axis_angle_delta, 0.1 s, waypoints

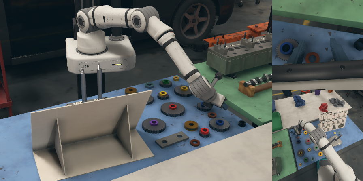R 571 506 59, -41 61 -67, 82 57 1, 53. Base. Camera 1887 -138 902, -86 18 -48, 19 98 2

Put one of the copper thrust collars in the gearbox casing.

position: 0.8 -2.7 0.0; rotation: 0.00 0.00 1.00 11.0; gripper: 4.9
base: -0.1 0.0 0.0
